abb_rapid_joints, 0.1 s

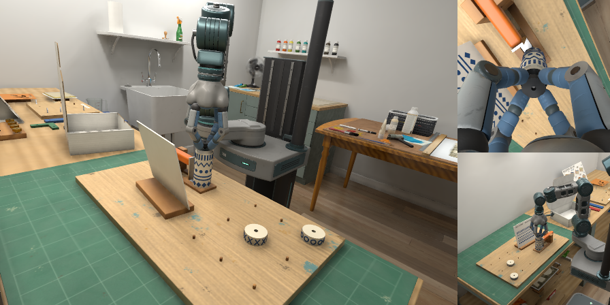R joints 21 -63 -6 115 0 70 -56, 430 141 155, 0 0 -100, -16 99 0, 25, tips 0 -22 157, 22 0 158, 0 21 157, -21 0 157. Torso joints 557. Base. Camera 889 625 374, -71 -61 -34, -68 73 10
MoveAbsJ [20.5,-63.4,-5.5,115.4,0.2,70.1,-56.3], vmax, fine, tool0;
g_MoveTo 24.6;
Set_thumb [0.0,-22.3,156.8];
Set_index [22.1,0.0,157.5];
Set_middle [0.0,21.3,157.3];
Set_ring [-21.5,0.0,157.1];
Set_torso [557.0];
Set_base [0.0,0.0,0.0];

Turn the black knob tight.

MoveAbsJ [17.7,-59.9,-6.9,116.9,0.2,70.1,-28.5], vmax, fine, tool0;
g_MoveTo 9.6;
Set_thumb [0.0,-14.8,153.6];
Set_index [8.0,0.0,151.1];
Set_middle [0.0,6.7,150.6];
Set_ring [-8.7,0.0,151.1];
